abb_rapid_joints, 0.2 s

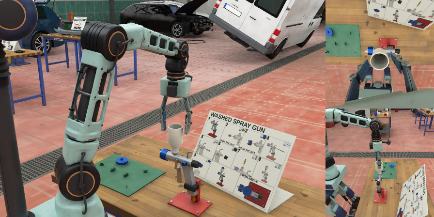R joints 28 12 31 96 -6 74 168, 472 -8 299, 0 0 -100, 29 -96 0, 77. Torso joints 387. Base. Camera -471 -679 743, 75 58 -31, 61 -79 0
MoveAbsJ [28.1,11.5,31.4,96.2,-6.0,74.0,167.7], vmax, fine, tool0;
g_MoveTo 76.9;
Set_torso [386.8];
Set_base [0.0,0.0,0.0];

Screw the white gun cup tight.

MoveAbsJ [29.8,12.0,33.1,96.1,-6.6,74.0,146.5], vmax, fine, tool0;
